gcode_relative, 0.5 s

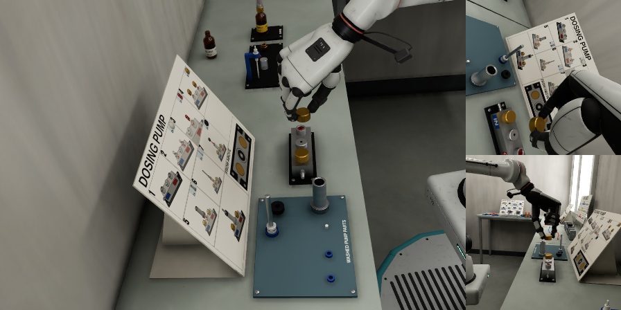R 485 -112 162, 14 -32 -94, 93 38 1, 14, tips 22 40 176, 22 88 178, 9 64 90, -14 61 80, -31 60 72. Camera 636 726 793, 1 -76 -65, -99 10 -14

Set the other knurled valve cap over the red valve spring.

G91 G1 X-6.7 Y-62.3 Z-55.4 A-0.1 B0.4 C14.3 S0.5
